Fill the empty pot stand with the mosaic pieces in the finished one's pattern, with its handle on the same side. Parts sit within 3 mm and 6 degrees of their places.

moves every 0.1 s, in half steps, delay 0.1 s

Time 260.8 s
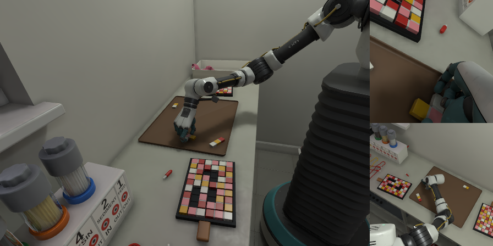C532 R496626419500600501450500413026t516519607i516575608m507544572r490540564l479540558e581572468

R504462495500502500500t500506499i501493498m500500497r500500497l500500498
R506458489500508500500m500500497r500500497l500500498
R509456478500514500500
R514462465500522500500m500500497r500501497l500501498
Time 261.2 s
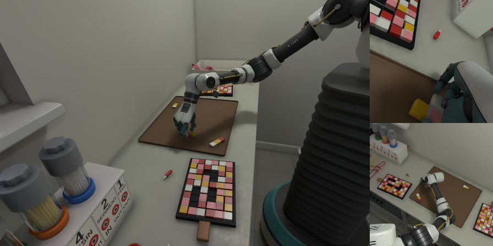C532 R496619418500600500447500415026t516519607i516575608m507544568r490540561l479540555e581570470

R518470451501530498500
R521480444499536497500t500507498m500500497r500501497l500501498
R520484439498538499500
R521488442498538499500m500501497r500501498l500501498
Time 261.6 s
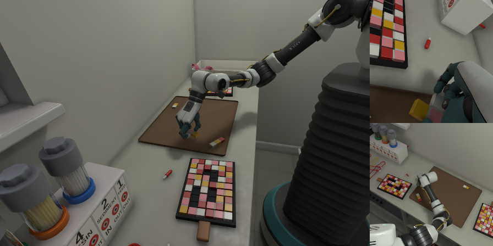C532 R499614408501600500431501428026t516519607i516575608m507544565r490541558l478541553e584575466

R522490440500538500500
R521492442500538500500
R521494442500538500500r499502499
R519496441498538499500
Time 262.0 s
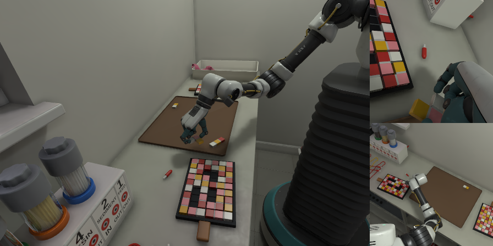C532 R503613396502600499414501449026t516519607i516575608m507545563r490542556l478542551e589582452

R519498441498538499500
R521500442500538500500
R521502442499536502500
R523506442499538502500
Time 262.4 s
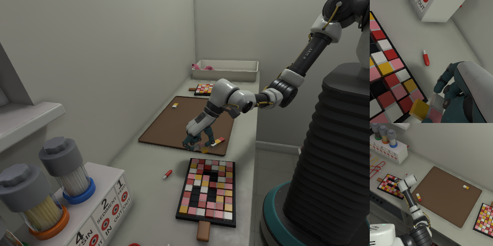C532 R507614384502600497404501473026t516519607i516575608m507545563r490543556l478542551e595586436

R521508442499538502500
R521510442500538500500
R521510442498536499500
R519510447497534501500
